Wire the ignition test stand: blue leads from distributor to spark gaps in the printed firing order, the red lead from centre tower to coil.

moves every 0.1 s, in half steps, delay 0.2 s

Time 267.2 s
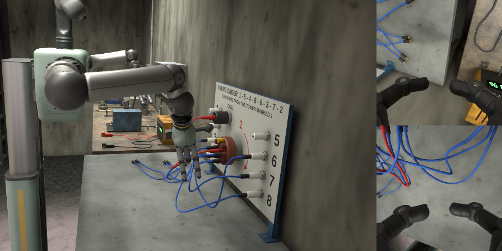C513 R499585504510588547524544413024t500479629i523603629m500520631r477603629e425525438 L439584705529592474474534590024t500522629i523398629m500480631r477399630e346525719

R497498495
hold
hold
hold
hold
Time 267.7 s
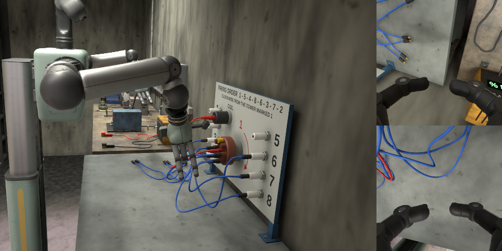C513 R497584498511592538526534410024t500479629i523603629m500520631r477603629e424525438 L439584705529592474474534590024t500522629i523398629m500480631r477399630e346525719

hold
R496500501
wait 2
R498498499
B498496500
B494487500
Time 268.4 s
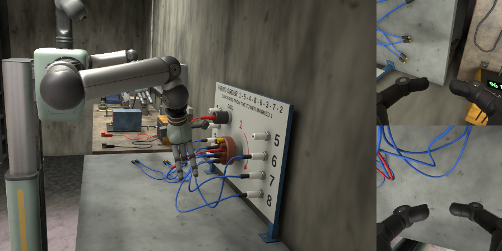C513 R497584498511592538526534410024t500479629i523603629m500520631r477603629e424525438 L439584705529592474474534590024t500522629i523398629m500480631r477399630e346525719

B489475500
B485464500
B481456499
B478449499
B476445499
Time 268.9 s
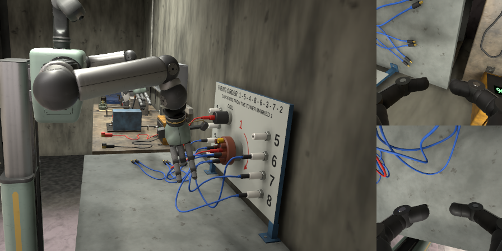C513 R495584489511592537526534409024t500479629i523603629m500520631r477603629e422525427 L437584696529592473474535590024t500522629i523398629m500480631r477399630e344525708

B475443500
B475442500
B476444500
B478447499
B480453499
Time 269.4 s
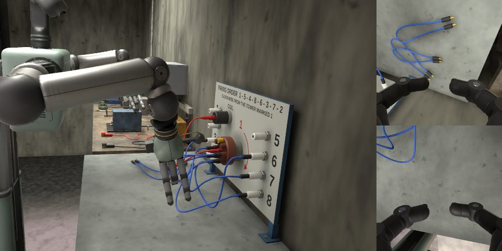C513 R491584458511592538526534410024t500479629i523603629m500520631r477603629e417525394 L433584665529592473474534590024t500522629i523398629m500480631r477399630e340525676

B483462499
B487471500
B492481500
hold
hold
